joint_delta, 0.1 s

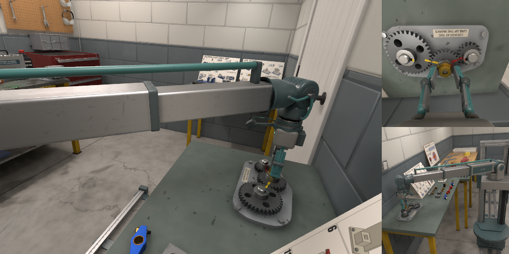R joints 52 93 233 233 0 -93 -139, 621 -728 74, 0 0 -100, 100 -4 0, 38. Torso joints 559. Base. Camera 71 -628 399, 88 27 -39, 32 -94 7

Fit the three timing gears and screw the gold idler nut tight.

R499500500500497500396476 B500500500
